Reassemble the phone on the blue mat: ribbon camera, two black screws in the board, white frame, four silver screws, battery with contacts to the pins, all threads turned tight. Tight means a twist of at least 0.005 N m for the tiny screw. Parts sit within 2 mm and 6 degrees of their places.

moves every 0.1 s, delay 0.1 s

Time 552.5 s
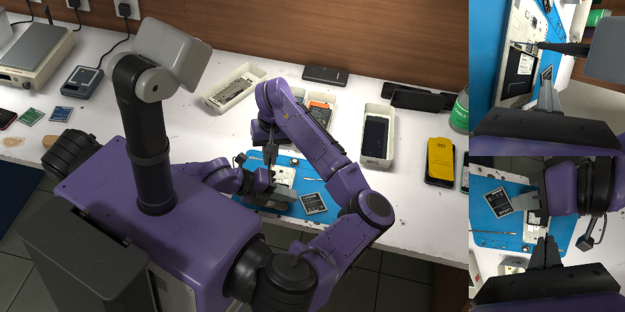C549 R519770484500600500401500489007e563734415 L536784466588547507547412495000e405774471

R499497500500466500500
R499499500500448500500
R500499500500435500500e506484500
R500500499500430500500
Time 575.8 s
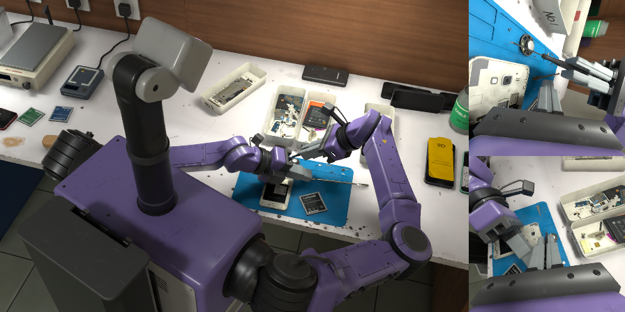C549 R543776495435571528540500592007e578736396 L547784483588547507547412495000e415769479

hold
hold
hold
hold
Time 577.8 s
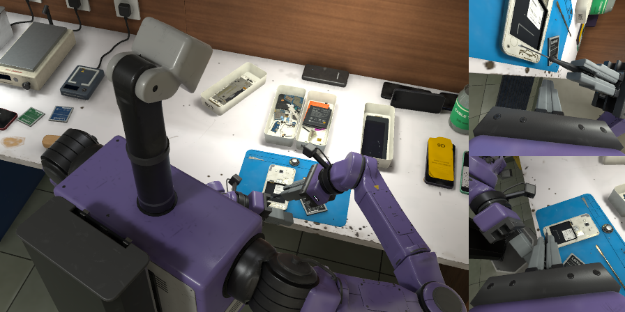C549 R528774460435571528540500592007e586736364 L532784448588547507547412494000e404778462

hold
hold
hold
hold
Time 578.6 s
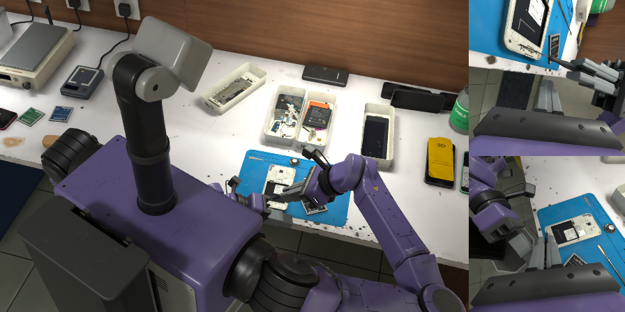C549 R528774459435571528539500592007e586737363 L531784447588547507547412495000e403778461

R498503500
R499503500
R500503500
R500503500
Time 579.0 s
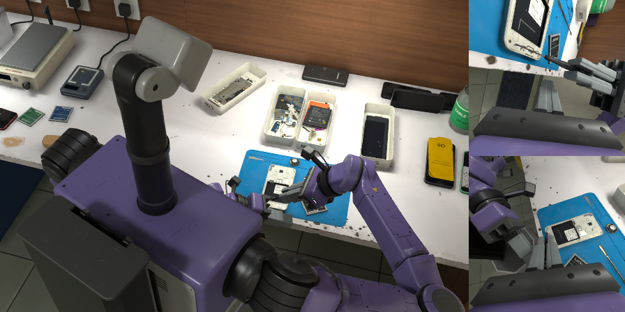C549 R527775459435571528539500592007e586737363 L531784447588547507547412495000e403778461

hold
R499501500
hold
R499500501
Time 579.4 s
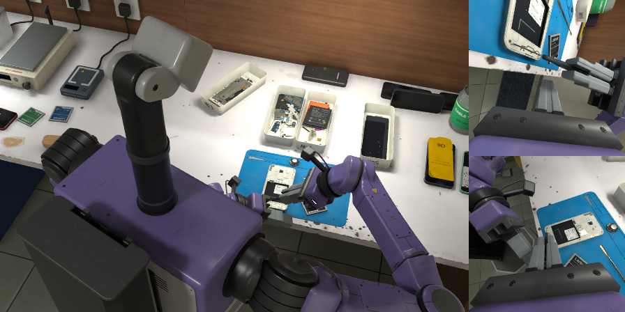C549 R527776459435571528539500592007e585738363 L531784447588547507547412495000e403778461

hold
hold
R499500500
hold
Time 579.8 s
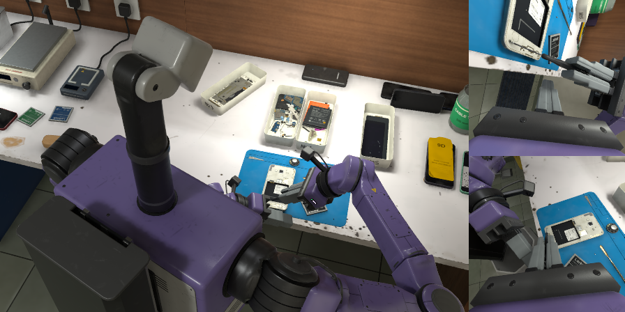C549 R527776459435571528539500592007e585738363 L531784447588547507547412495000e403778461

R499501500
hold
hold
hold
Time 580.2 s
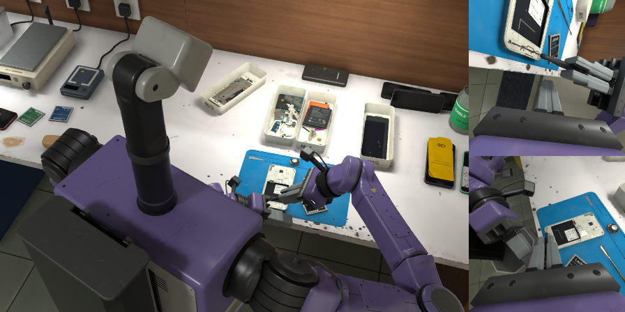C549 R527776459435571528539500592007e585738363 L531784447588547507547412495000e403778461

R500499500
R500497500
R500496500
R501496499
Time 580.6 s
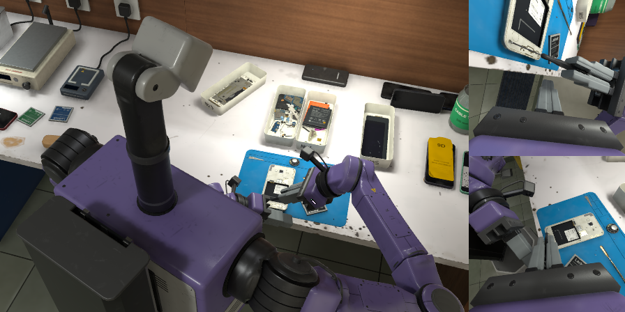C549 R527775459435571528539500592007e585738363 L531784447588547507547412495000e403778461

R501497499
R502497499
hold
hold
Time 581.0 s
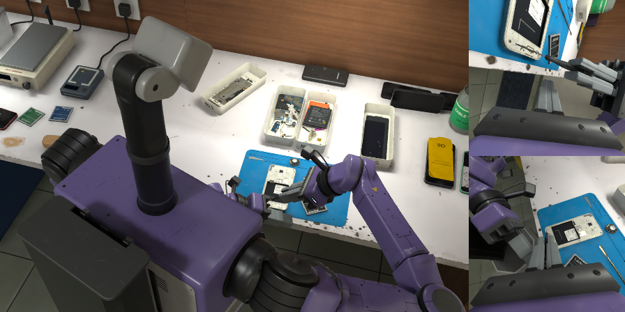C549 R527774459435571528539500592007e586737363 L531784447588547507547412495000e403778461

hold
hold
hold
hold
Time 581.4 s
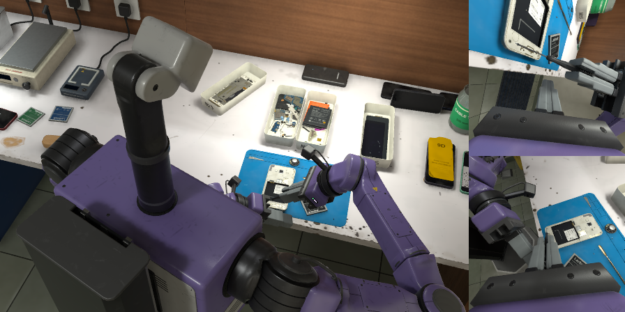C549 R528774459435571528539500592007e586737363 L531784447588547507547412495000e403778461

R500502500
R499503501
R499504501
hold
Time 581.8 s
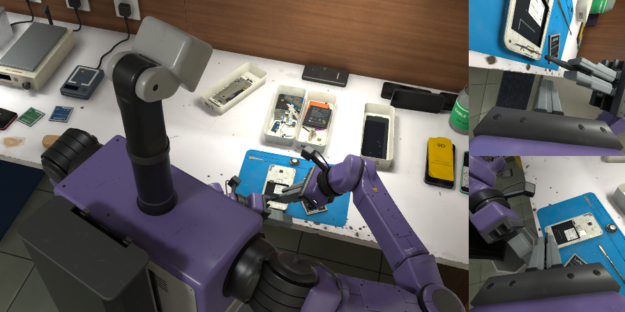C549 R527775459435571528539500592007e586737363 L531784447588547507547412495000e403778461

R500502500
hold
hold
R499500500
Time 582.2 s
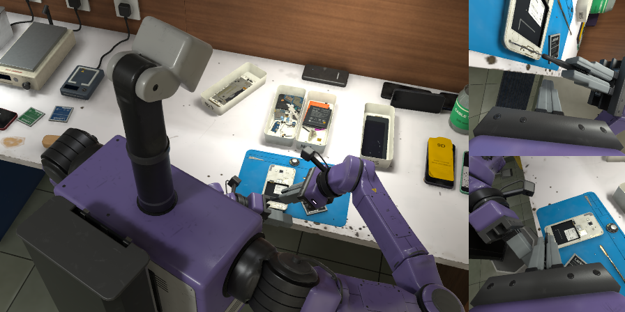C549 R527776459435571528539500592007e585737363 L531784447588547507547412495000e403778461

hold
hold
hold
R499500501
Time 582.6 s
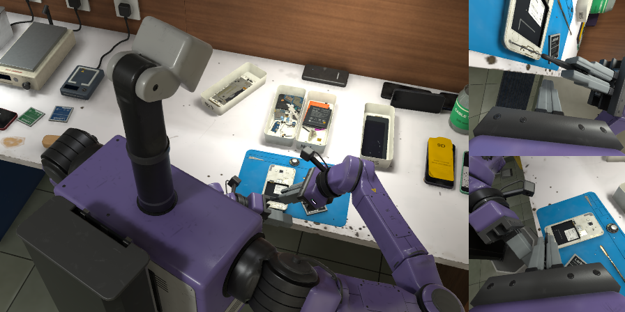C549 R527776459435571528539500592007e585738363 L531784447588547507547412495000e403778461

hold
hold
hold
hold
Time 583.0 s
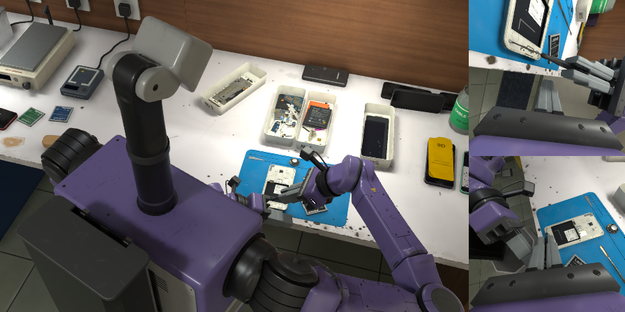C549 R527776460435571528539500592007e585738364 L531784447588547507547412495000e403778461

hold
R500498500
R500497499
R501496499
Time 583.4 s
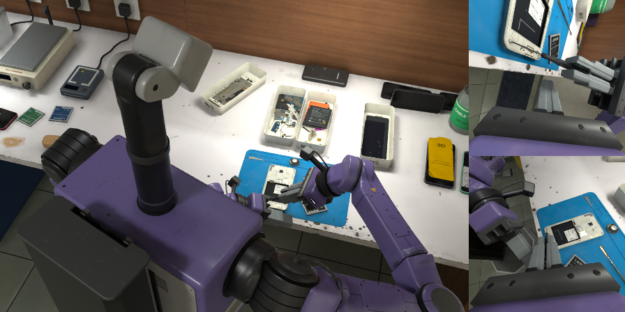C549 R527775460435571528539500592007e585738364 L531784447588547507547412495000e403778461

R501497499
R502497500
hold
R501499500
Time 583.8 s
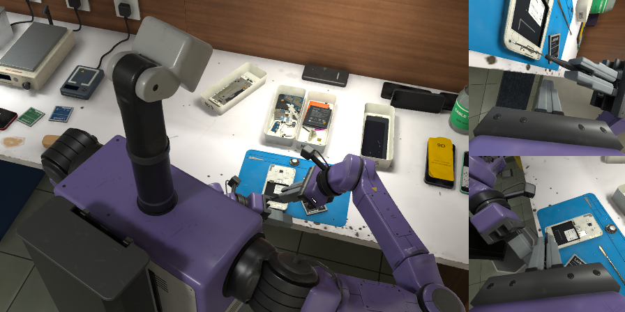C549 R527774459435571528539500592007e586737363 L531784447588547507547412495000e403778461

hold
hold
hold
hold
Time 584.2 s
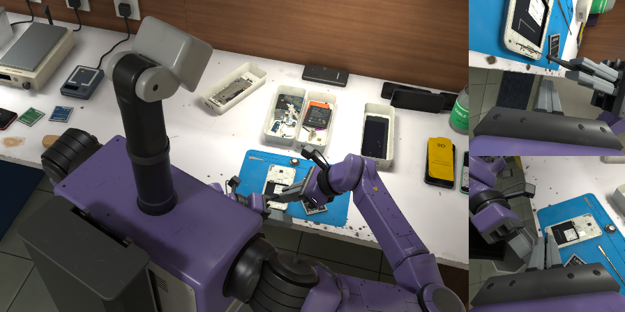C549 R528774459435571528539500592007e586737363 L531784447588547507547412495000e403778461

hold
R500502500
R499503499
R499504499
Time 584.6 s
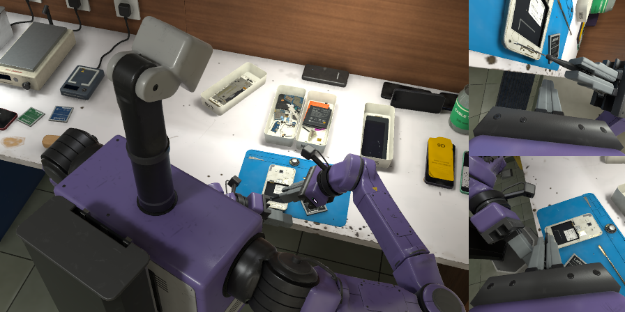C549 R528775459435571528539500592007e586737363 L531784447588547507547412495000e403778461

hold
hold
R500501501
hold
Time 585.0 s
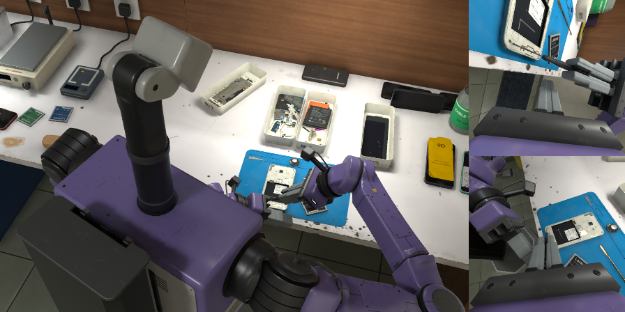C549 R527775459435571528539500592007e586737363 L531784447588547507547412495000e403778461

hold
R499500500
hold
hold
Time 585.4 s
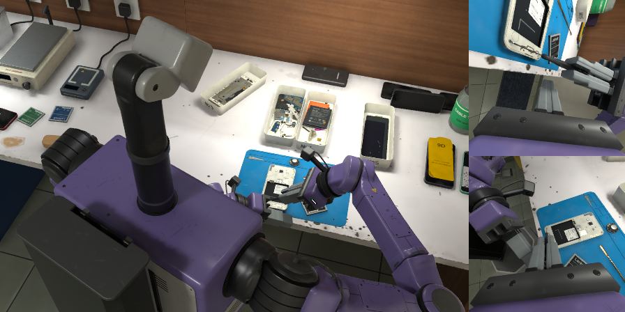C549 R527776459435571528539500592007e585737363 L531784447588547507547412495000e403778461

R499500500
R499500501
hold
hold
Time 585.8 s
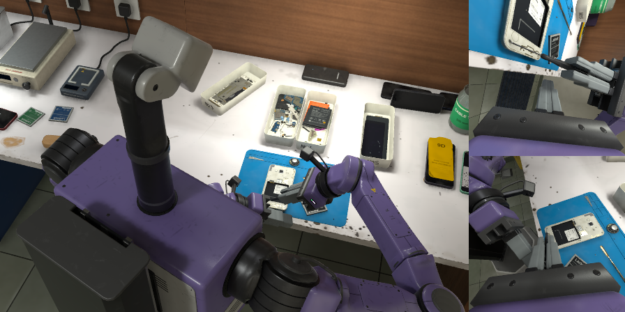C549 R527776459435571528539500592007e585737363 L531784447588547507547412495000e403778461

hold
hold
R500498500
R500497499
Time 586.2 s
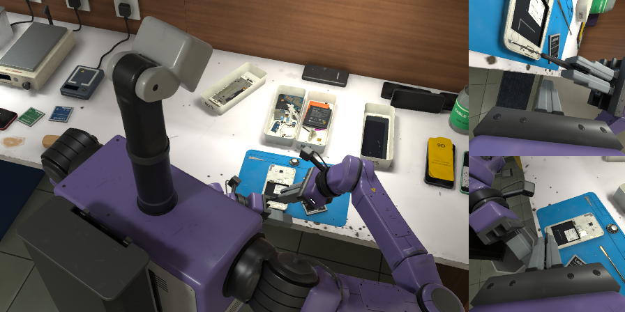C549 R527776460435571528539500592007e585738364 L531784447588547507547412495000e403778461

R501496499
R501497499
R502497499
hold
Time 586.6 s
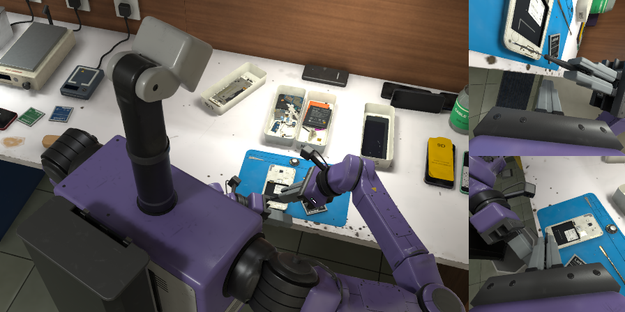C549 R527775459435571528539500592007e586737363 L531784447588547507547412495000e403778461

hold
hold
hold
hold
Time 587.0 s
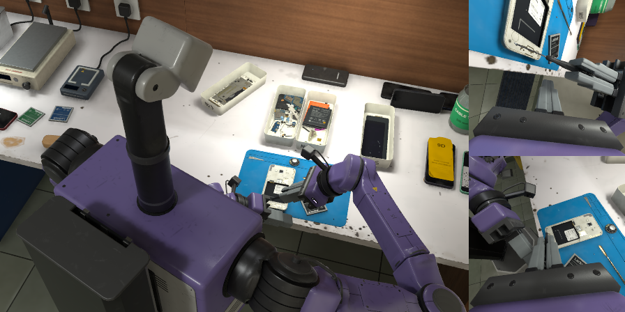C549 R527774459435571528539500592007e586737363 L531784447588547507547412495000e403778461

hold
R500502500
R500503500
R500504500
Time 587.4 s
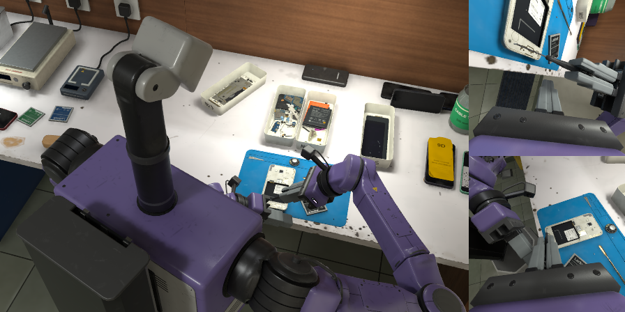C549 R527775459435571528539500592007e586737363 L531784447588547507547412495000e403778461

hold
R500502500
hold
R499501501
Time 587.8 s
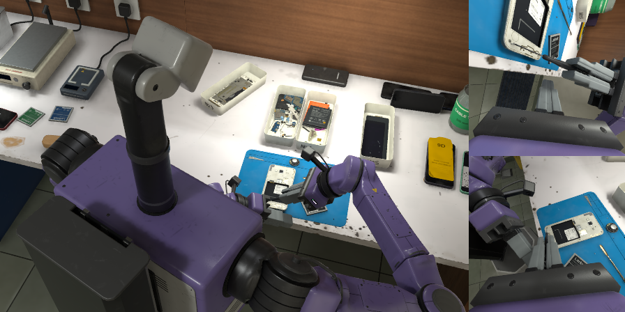C549 R527776459435571528539500592007e586737363 L531784447588547507547412495000e403778461

hold
hold
hold
R499500500
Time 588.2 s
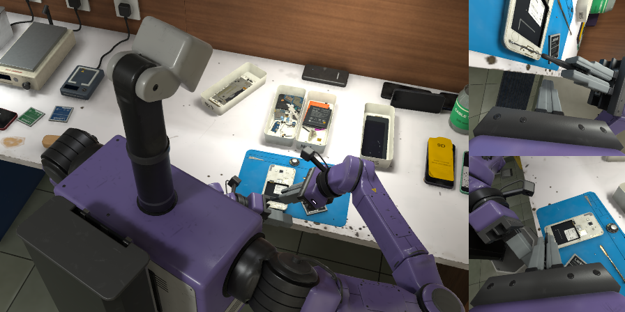C549 R527776459435571528539500592007e586737363 L531784447588547507547412495000e403778461

hold
hold
R499500500
hold
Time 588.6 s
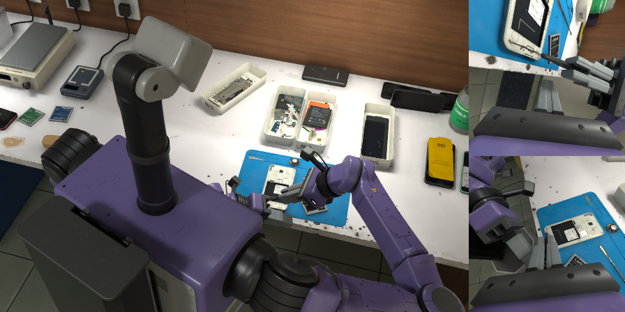C549 R527776459435571528539500592007e585737363 L531784447588547507547412495000e403778461

hold
R500499500
R500498500
R501497500
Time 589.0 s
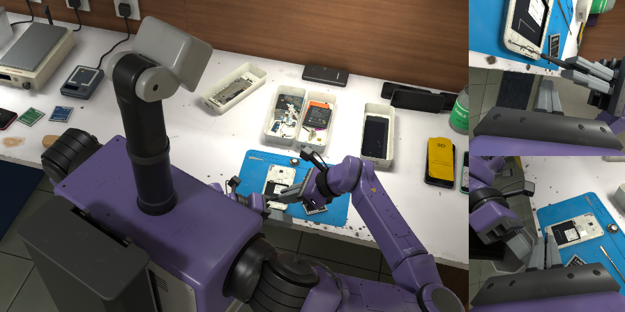C549 R527776460435571528539500592007e585737363 L531784447588547507547412495000e403778461

R501496499
R502497499
R501497499
hold
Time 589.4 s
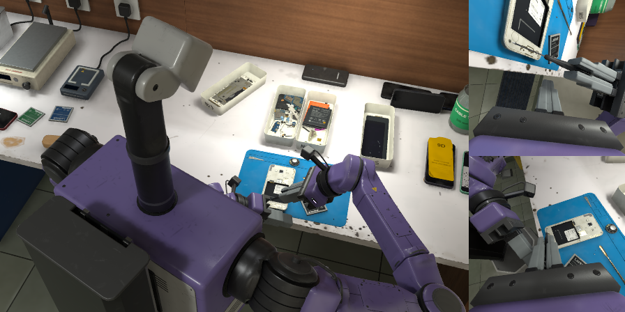C549 R527775459435571528539500592007e586737363 L531784447588547507547412495000e403778461

hold
hold
hold
hold
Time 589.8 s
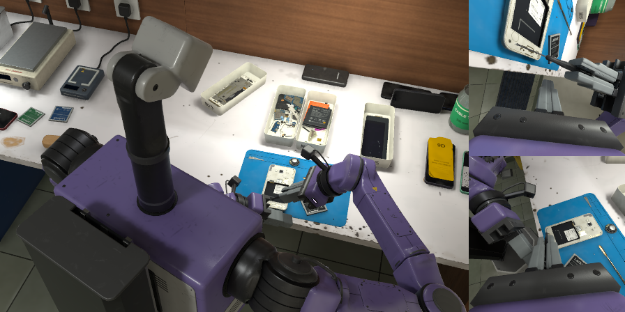C549 R527774459435571528539500592007e586737363 L531784447588547507547412495000e403778461

hold
R500501500
R500503501
hold
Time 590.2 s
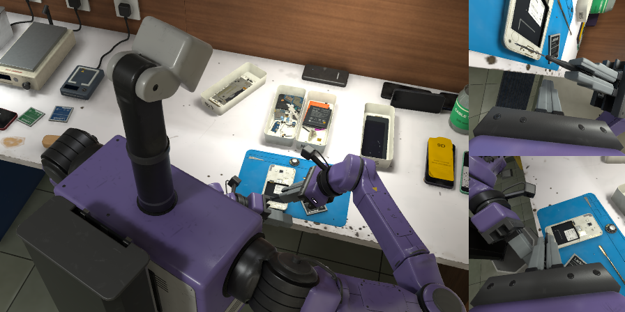C549 R527774459435571528539500592007e586737363 L531784447588547507547412495000e403778461

R500503501
R499502500
hold
hold
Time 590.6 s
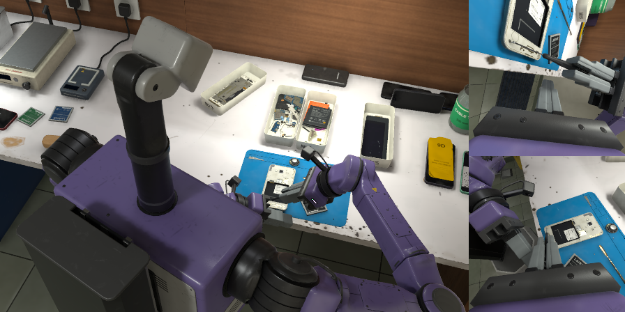C549 R527775460435571528539500592007e586737363 L531784447588547507547412495000e403778461

hold
hold
R499500500
hold
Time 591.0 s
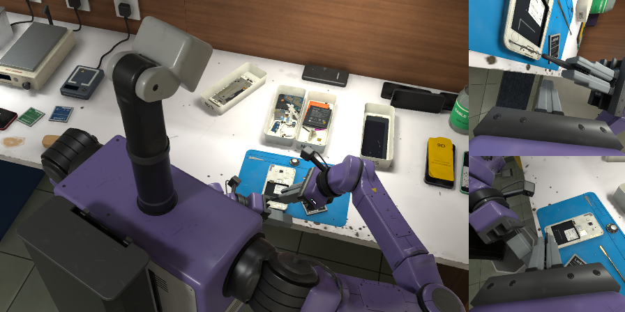C549 R527776459435571528539500592007e586737363 L531784447588547507547412495000e403778461

hold
R499501501
hold
hold
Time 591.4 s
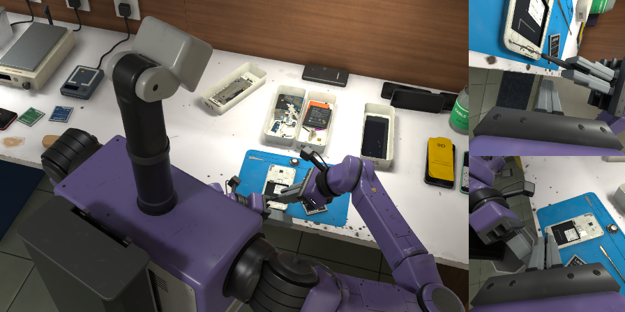C549 R527776460435571528539500592007e586737364 L531784447588547507547412495000e403778461

hold
R500499500
R500498499
R501496499
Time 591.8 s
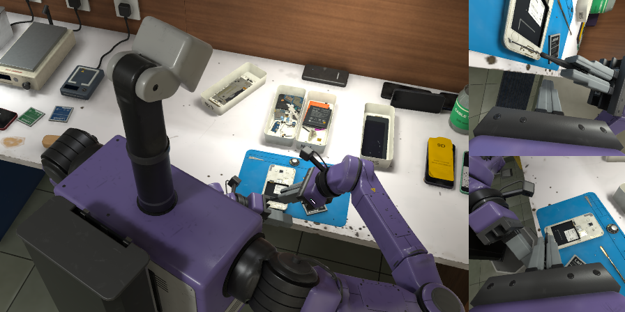C549 R527776460435571528539500592007e585737364 L531784447588547507547412495000e403778461

R501496499
R502496500
hold
R501499500
